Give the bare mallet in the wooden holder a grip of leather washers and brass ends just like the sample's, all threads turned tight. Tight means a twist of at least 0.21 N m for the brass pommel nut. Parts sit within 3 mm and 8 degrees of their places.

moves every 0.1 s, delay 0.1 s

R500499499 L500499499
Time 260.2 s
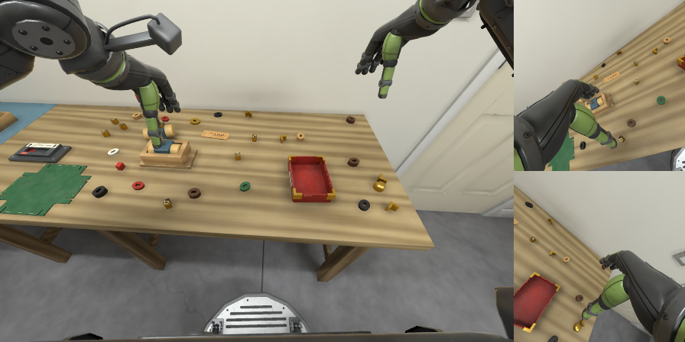C549 R565547357500600500497500600096t515488623i521606624m504606625r487607622l472604602e612540289 L454556327500600499504499400096t515512623i521394624m504394625r487393622l472396602e387534279 E499549

Rm500498500
Ri498500500m500481499r500489501l500498501
Ri496500500m500456485r500458494l502476507
Ri495500500m502446462r502437467l506446496
Rm502461457r503451448l507440467
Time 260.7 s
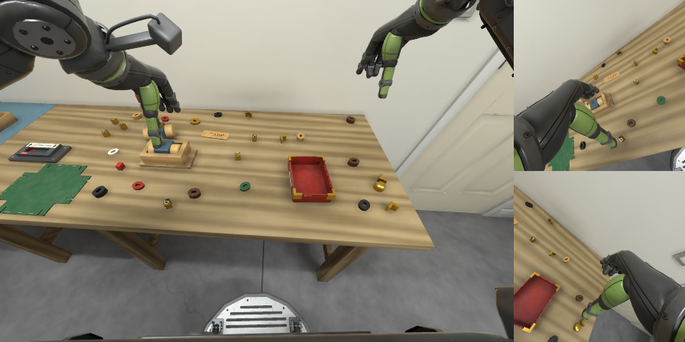C549 R565547357500600500498500600085t515488623i518605624m504570616r487574619l473587608e612540289 L454556327500600499504499400096t515512623i521394624m504394625r487393622l472396602e387534279 E499549

Ri498500500m502484471l505464455
Rl501491466
Rm500499494l500501485
Rm500500495r500501495
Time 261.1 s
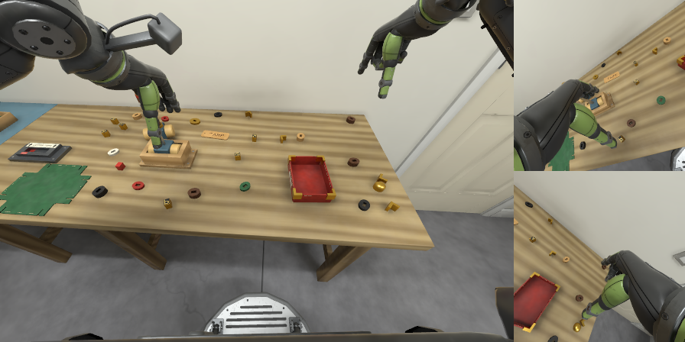C549 R565547357500600500498500600071t515488623i515605624m506543579r490539571l479538563e612540289 L454556327500600499504499400096t515512623i521394624m504394625r487393622l472396602e387534279 E499549

Lm500502500
Rr500500498 Li498500500m500519499r500511501l500502501
Rr500500499 Li496500500m500544485r500542494l502524507
Li495500500m501554462r502563467l506554496
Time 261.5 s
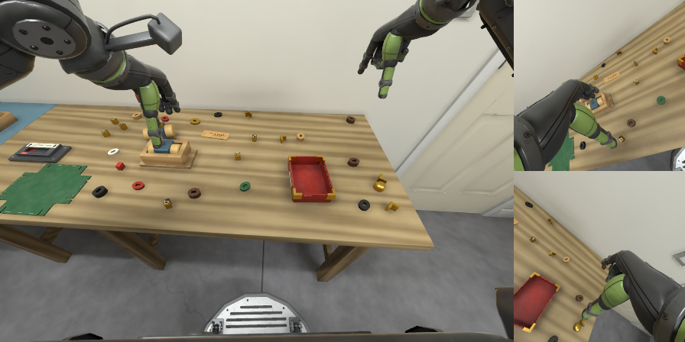C549 R565547357500600500498500600072t515488623i515606624m506543574r490540567l479539560e612540289 L454556327500600499504499400096t515512623i520394624m504408625r487402622l472398604e387534279 E499549

Lm502539457r503549448l507560468
Li498500500m502516471l504536455
Lm501503489l501509466
Lm500501494l500499485
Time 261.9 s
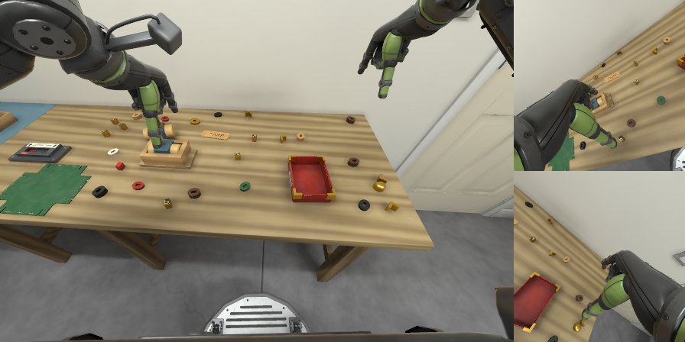C549 R565547357500600500498500600072t515488623i515606624m506543574r490540566l479539560e612540289 L454556327500600499504499400071t515512623i515395624m506456580r490461572l478462569e387534279 E499549

Lm500500495r500499495l501500495
R500496499 L500496499l501500497
R500489499e500491500 L500490499r500500498e500491500
R499481498e500482500 L500481499r500500499e500483500
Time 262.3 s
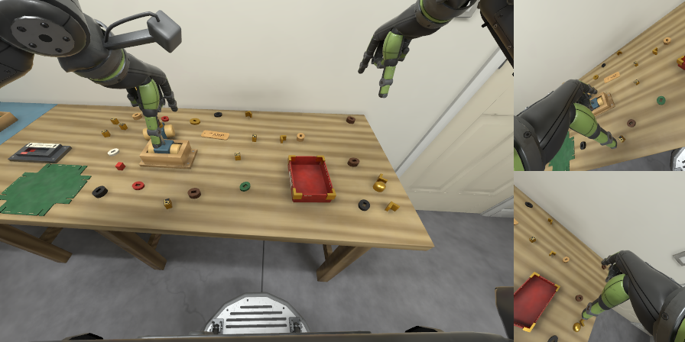C549 R565546357500600500498500600072t515488623i515606624m506543574r490540566l479539560e612540289 L454555327500600499504499400072t515512623i515394624m506456574r490460567l479462560e387534279 E499549

R499475498e499478501 L499475499e500479500
R500475499e498479501 L499476498e501479500
R500480499e499482501 L500481498e500482500
R500483499e500483500 L500483499e500483501
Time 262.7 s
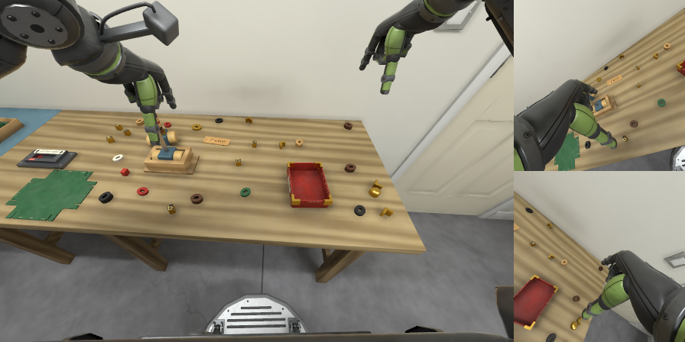C549 R565544357500600500498500600072t515488623i515606624m506543574r490540566l479539560e612540289 L454554327500600499504499400072t515512623i515394624m506456574r490460566l479461559e387533279 E499549

R500485499e502483499 L500485499e499483500
Re502490499 L500492499e499490500
hold
hold
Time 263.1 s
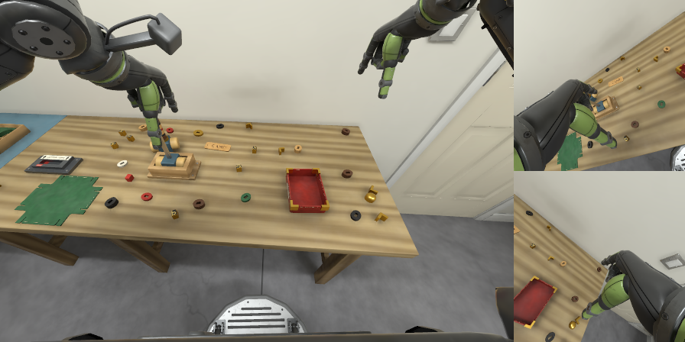C549 R565547356500600500497500600072t515488623i515606624m506543574r490540566l479539560e612540288 L454556327500600499504499400072t515512623i515394624m506456574r490460566l479461559e387534279 E499549

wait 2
R499498499
hold
R497500498500500502500
R494501498499499504500
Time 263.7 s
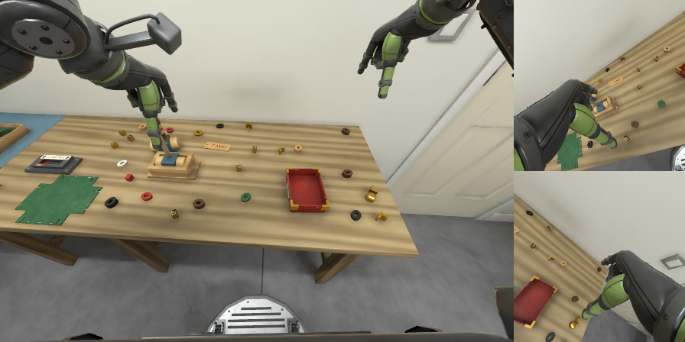C549 R565547357500600500498500600072t515488623i515606624m506543574r490540566l479539560e612540289 L454556327500600499504499400072t515512623i515394624m506456574r490460566l479461559e387534279 E499549

R492503497498499505500
R489504496497498507500e501500499
R486504495496498510500
R484504494495498512500
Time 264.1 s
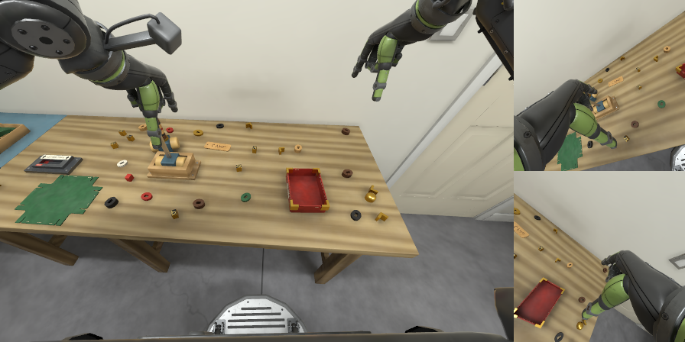C549 R561548356492600497495502600072t515488623i515606624m506543574r490540566l479539560e612541288 L454556327500600499504499400072t515512623i515394624m506456574r490460566l479461559e387534279 E499549

R481505493494498514500e501505500
R478505492493499515500e502502498
R477503491492499517500e502503498
R476500489491499520500e502507499
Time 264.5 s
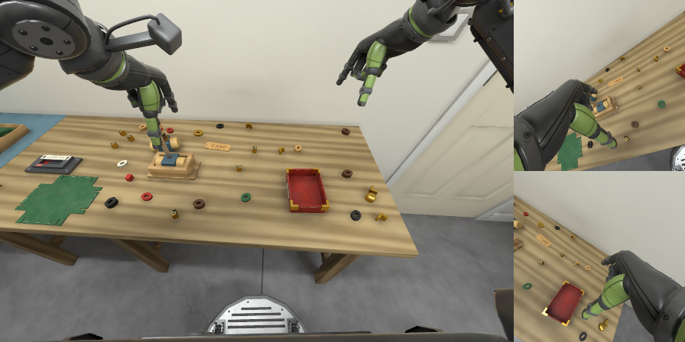C549 R552551353472595488492510599072t515488623i515606624m506543574r490540566l479539560e613542288 L454556327500600499504499400072t515512623i515394624m506456574r490460566l479461559e387534279 E499549

R475498488489500522500e503508498
R474495487487500523500e501507500
R474492487485501525500e501508500
R475487488483502527500e503508497
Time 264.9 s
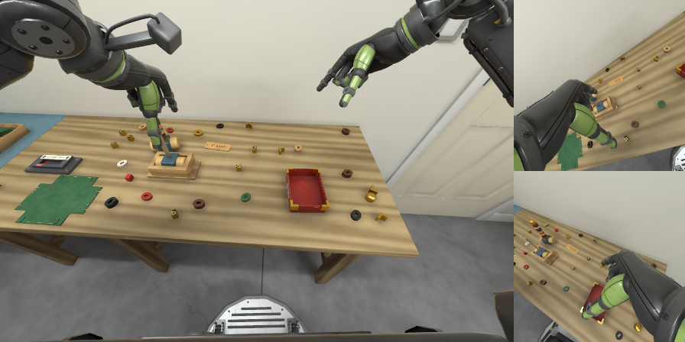C549 R540550347445579472486524596072t515488623i515606624m506543574r490540566l479539560e614545287 L454556327500600499504499400072t515512623i515394624m506456574r490460566l479461559e387534279 E499549

R477483488481503528500e504508496
R480478490479504528500e502508498
R484474493477504529500e502509498
R489472497475505531500e503512498
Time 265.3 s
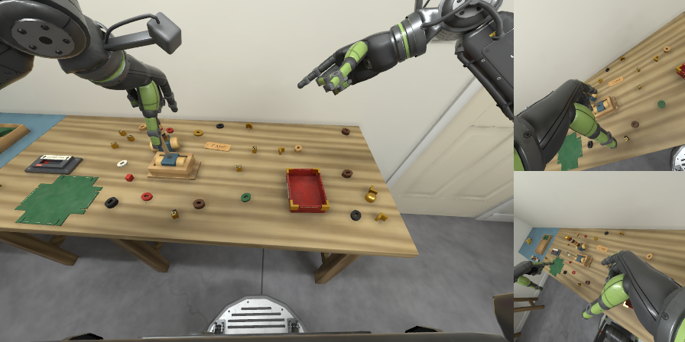C549 R528541342418539458476542587072t515488623i515606624m506543574r490540566l479539560e615548286 L454556327500600499504499400072t515512623i515394624m506456574r490460566l479461559e387534279 E499549

R495468501473506532500e504509496
R500467505470506531500e505508494
R505467510467506531500e503509496
R509469515464505531500e502510497
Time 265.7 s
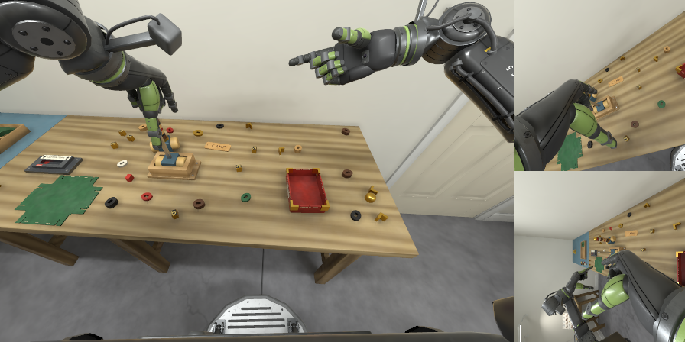C549 R525526343410480462458560568072t515488623i515606624m506543574r490540566l479539560e617552284 L454556327500600499504499400072t515512623i515394624m506456574r490460566l479461559e387534279 E499549

R511472518461504531500e502508497
R512477521458502531500e502506497
R514480524456501531500e502504497
R517482528455502532500e503501496
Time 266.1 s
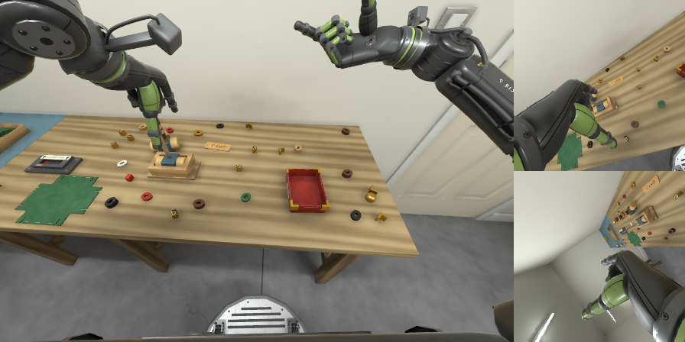C549 R531512352431428497431565532072t515488623i515606624m506543574r490540566l479539560e618555283 L454556327500600499504499400072t515512623i515394624m506456574r490460566l479461559e387534279 E499549

R521484530457505531500e504498495
R525488528460508528500e504498495
R526495524463511524500e506498492
R525502520466511521500e505498493
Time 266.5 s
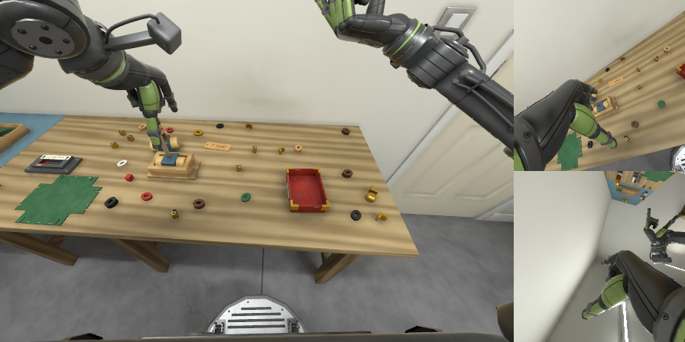C549 R541505368469421553408538503072t515488623i515606624m506543574r490540566l479539560e620555281 L454556327500600499504499400072t515512623i515394624m506456574r490460566l479461559e387534279 E499549

R524510515467511519500e506496492
R520519509466510517500e506496491
R517526503465509516500
R513532497465508514500
